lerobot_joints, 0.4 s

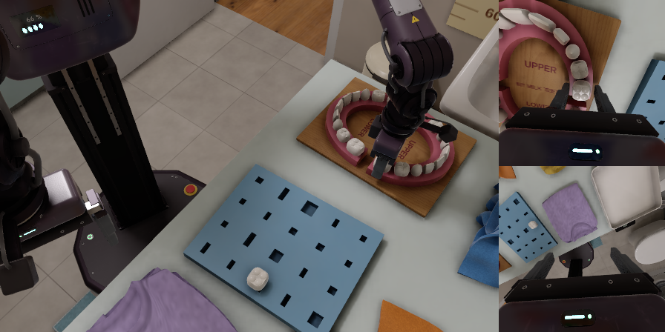R joints 134 21 -124 94 -73 39 155, 488 -133 331, 1 1 -100, 1 -100 -1, 110. L joints 88 69 -115 81 -64 4 -47, 437 461 44, 0 0 -100, 50 -86 0, 48. Torso joints 791. Base. Camera 788 -42 831, -50 27 -82, 49 87 -1
{"right_j1.pos": 133.9, "right_j2.pos": 21.5, "right_j3.pos": -123.6, "right_j4.pos": 93.7, "right_j5.pos": -73.4, "right_j6.pos": 39.2, "right_j7.pos": 155.4, "right_grip.pos": 100, "left_j1.pos": 88.0, "left_j2.pos": 69.3, "left_j3.pos": -115.2, "left_j4.pos": 81.1, "left_j5.pos": -63.6, "left_j6.pos": 4.3, "left_j7.pos": -47.1, "left_grip.pos": 43, "t1.pos": 791.2, "forward.pos": 0.0, "left.pos": 0.0, "turn_left.pos": 0.0}

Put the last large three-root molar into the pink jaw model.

{"right_j1.pos": 134.0, "right_j2.pos": 21.7, "right_j3.pos": -123.6, "right_j4.pos": 94.0, "right_j5.pos": -73.4, "right_j6.pos": 39.1, "right_j7.pos": 155.4, "right_grip.pos": 100, "left_j1.pos": 92.2, "left_j2.pos": 71.7, "left_j3.pos": -112.2, "left_j4.pos": 85.2, "left_j5.pos": -70.1, "left_j6.pos": 3.1, "left_j7.pos": -43.0, "left_grip.pos": 43, "t1.pos": 791.3, "forward.pos": 0.1, "left.pos": 0.0, "turn_left.pos": 0.0}
